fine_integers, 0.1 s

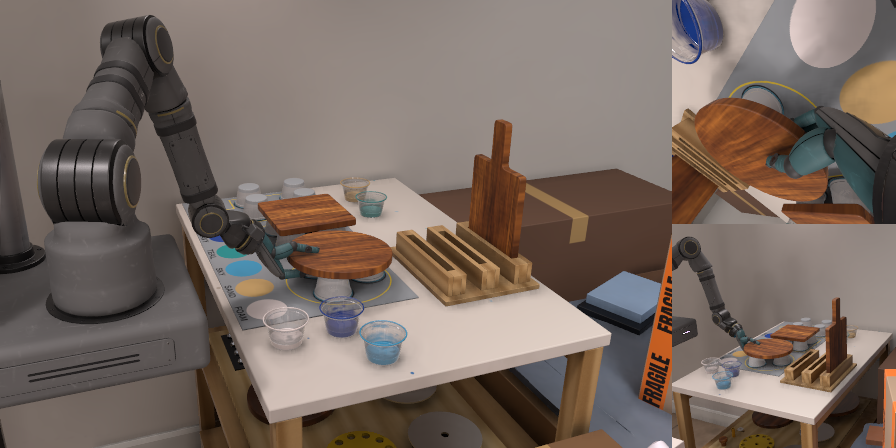R 434 249 58, 100 -1 0, 0 2 -100, 9, tips 14 26 104, 22 48 105, 7 48 106. Base. Camera 53 -870 616, 33 86 -38, 94 -35 0
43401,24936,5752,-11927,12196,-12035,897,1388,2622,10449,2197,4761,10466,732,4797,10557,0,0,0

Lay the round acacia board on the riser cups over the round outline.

43344,24943,5360,-11850,12212,-12007,0,1657,5662,8983,1774,3520,9912,417,3303,9839,-4,-7,1
